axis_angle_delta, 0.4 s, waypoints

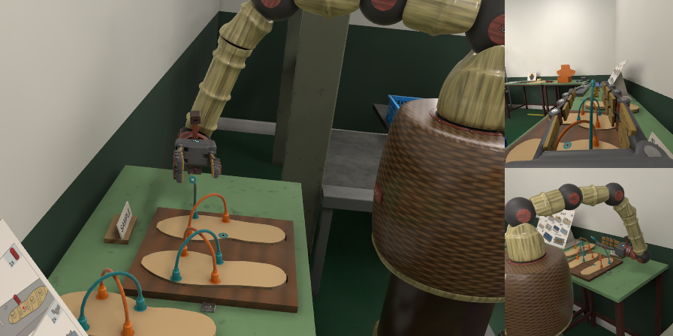R 597 59 156, -11 98 15, 99 11 1, 56. Camera 537 1000 589, -5 -91 -41, -100 1 9

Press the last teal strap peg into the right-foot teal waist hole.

position: 0.3 5.6 0.5; rotation: -0.14 -0.03 -0.99 4.9; gripper: 2.8
